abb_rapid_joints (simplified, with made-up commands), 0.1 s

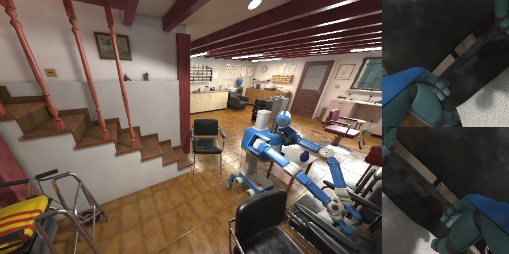R joints 83 16 -121 41 89 -26 55, 753 -58 502, -1 0 -100, 99 10 -1, 36, tips 15 21 125, 21 73 125, 4 72 125. L joints 85 29 -121 58 69 -30 81, 733 144 501, -2 1 -100, -99 -10 2, 37, tips 15 -21 124, 21 -73 125, 4 -73 125. Torso joints 331. Base. Camera 840 -1274 1580, -85 35 -39, 38 92 1
T_ROB_R: MoveAbsJ [83.4,16.3,-120.8,41.4,89.3,-25.9,54.8], v10, fine, tool0;
T_ROB_R: g_MoveTo 36.4;
T_ROB_R: Set_thumb [14.8,20.9,124.7];
T_ROB_R: Set_index [20.8,72.7,125.2];
T_ROB_R: Set_middle [3.9,72.0,125.1];
T_ROB_L: MoveAbsJ [84.8,28.7,-121.1,58.1,69.3,-30.3,81.0], v10, fine, tool0;
T_ROB_L: g_MoveTo 36.6;
T_ROB_L: Set_thumb [15.3,-21.1,124.1];
T_ROB_L: Set_index [20.9,-72.5,125.1];
T_ROB_L: Set_middle [3.9,-72.8,124.8];
Set_torso [331.5];
Set_base [0.0,0.0,0.0];

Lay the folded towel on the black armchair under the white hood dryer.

T_ROB_R: MoveAbsJ [86.2,18.0,-121.8,45.0,87.9,-26.0,57.8], v150, fine, tool0;
T_ROB_R: g_MoveTo 36.2;
T_ROB_R: Set_thumb [14.8,21.0,124.7];
T_ROB_R: Set_index [20.7,72.5,125.2];
T_ROB_R: Set_middle [3.9,71.9,125.1];
T_ROB_L: MoveAbsJ [86.9,30.5,-120.6,60.6,69.1,-31.2,81.3], v150, fine, tool0;
T_ROB_L: g_MoveTo 36.7;
T_ROB_L: Set_thumb [15.3,-21.4,124.0];
T_ROB_L: Set_index [20.9,-72.4,125.1];
T_ROB_L: Set_middle [3.8,-73.0,124.9];
Set_torso [332.6];
Set_base [0.0,-0.2,0.0];
